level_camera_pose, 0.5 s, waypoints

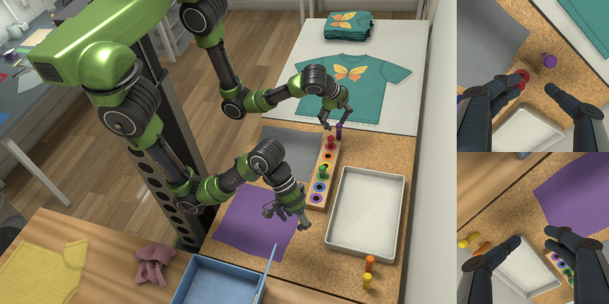R -4 913 535, 0 100 1, -62 -1 79, 34, tips 0 -26 145, 12 25 147, -12 25 147. L 188 970 945, 0 100 0, 97 0 24, 34, tips 0 26 145, 12 -25 147, -12 -25 147. Camera 1096, -15 73 66, 98 20 0
R499728384500600501438499579034t500500500i500500500m500500500 L547742486500600500597500524034t500500500i500500500m500500500

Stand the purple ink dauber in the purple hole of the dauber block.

Rt500501500 L553746495500600500599500514035t500501500m500499500
